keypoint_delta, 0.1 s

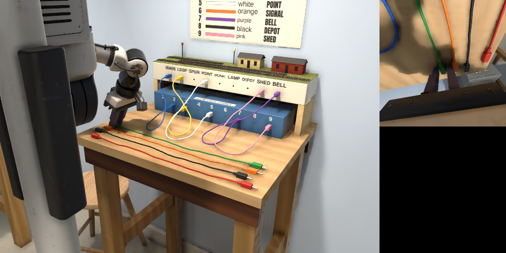R -234 391 970, -36 90 23, -54 0 -84, 20. Base. Camera 407, 0 38 92, 100 -1 0

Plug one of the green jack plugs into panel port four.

R500499501490500483512500516
